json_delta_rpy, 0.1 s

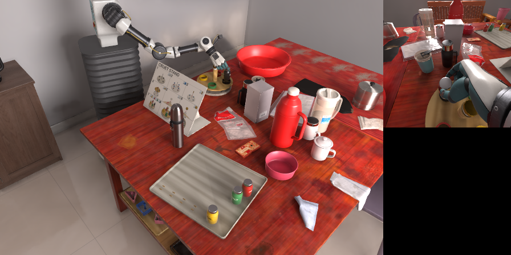R 661 -462 158, 58 -7 -81, -11 -99 0, 19, tips 14 23 124, 15 70 125, 7 45 63, -10 43 56, -22 41 51. Base. Camera -229 -2022 1124, 29 71 -64, 93 -38 0

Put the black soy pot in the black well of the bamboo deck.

{"arm": {"position": {"x": 0.0, "y": -0.1, "z": -4.4}, "rotation": {"roll": 0.0, "pitch": 0.0, "yaw": -0.3}, "grip": 0.04}}
